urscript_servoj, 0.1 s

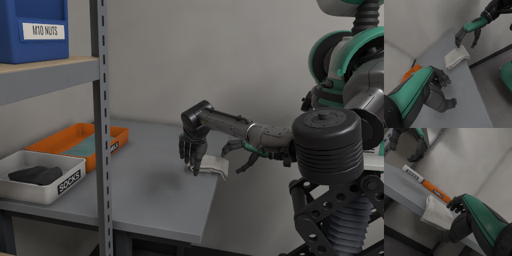R joints 5 53 -71 124 -71 -70 104, 346 -119 28, 71 2 -71, 70 4 71, 68, tips 15 5 125, 21 89 126, 4 88 125, -13 89 122, -27 88 109. L joints 57 61 -68 110 95 -50 -41, 432 123 101, 6 -8 -99, -22 97 -10, 41, tips 15 -19 125, 21 -75 125, 4 -75 126, -13 -75 122, -28 -77 109. Torso joints 308. Base. Camera 279 942 470, 20 -94 -29, -97 -22 5
servoj([0.0803, 0.9172, -1.2462, 2.1672, -1.2402, -1.2178, 1.8071]) # right
rq_move(74) # right
set_thumb([0.015, 0.005, 0.125]) # right
set_index([0.021, 0.089, 0.126]) # right
set_middle([0.004, 0.088, 0.125]) # right
set_ring([-0.013, 0.089, 0.122]) # right
set_little([-0.027, 0.088, 0.109]) # right
servoj([0.9932, 1.0612, -1.1866, 1.9235, 1.6558, -0.8657, -0.7229]) # left
rq_move(146) # left
set_thumb([0.015, -0.019, 0.125]) # left
set_index([0.021, -0.075, 0.125]) # left
set_middle([0.004, -0.075, 0.126]) # left
set_ring([-0.013, -0.075, 0.122]) # left
set_little([-0.028, -0.077, 0.109]) # left
set_torso([0.308])
set_base([0.000, 0.000, 0.0000])

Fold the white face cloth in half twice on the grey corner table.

servoj([0.0874, 0.8606, -1.2599, 2.0205, -1.3702, -1.2184, 1.9306]) # right
rq_move(70) # right
set_thumb([0.015, 0.004, 0.125]) # right
set_middle([0.004, 0.089, 0.125]) # right
set_little([-0.028, 0.091, 0.108]) # right
set_thumb([0.015, -0.018, 0.124]) # left
set_middle([0.004, -0.074, 0.125]) # left
set_little([-0.027, -0.077, 0.109]) # left
